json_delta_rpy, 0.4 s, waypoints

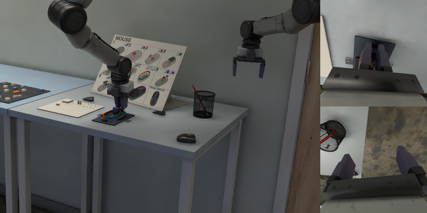R 55 -265 197, 0 0 -100, -43 -90 0, 94. L 215 202 40, 14 -14 -98, -71 -71 0, 13. Base. Camera -1479 734 542, 89 -37 -27, -36 -93 6

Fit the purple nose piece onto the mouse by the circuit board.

{"right": {"position": {"x": -0.4, "y": 0.0, "z": 0.6}}, "left": {"position": {"x": -0.8, "y": 0.2, "z": -1.3}, "rotation": {"roll": 0.0, "pitch": 0.1, "yaw": 0.0}, "grip": 0.30}, "base": {"forward": -0.1, "left": -0.1, "turn_left": 0.0}}
